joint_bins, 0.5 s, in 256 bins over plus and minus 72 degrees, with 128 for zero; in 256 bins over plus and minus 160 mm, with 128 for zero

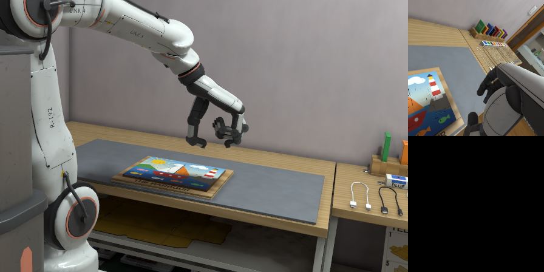R joints 13 -18 121 -48 62 41, 478 -174 133, 0 0 -100, 55 -83 0, 28, tips 23 33 155, 23 101 156, 9 62 105, -14 57 94, -30 55 85. Torso joints 310. Base. Camera -592 -445 434, 93 27 -24, 29 -95 8

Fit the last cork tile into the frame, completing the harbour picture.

128 128 128 128 128 129 53 128 128 128 128 128 128 128 128 128 128 128 128 128 128 128 128 128 128 128
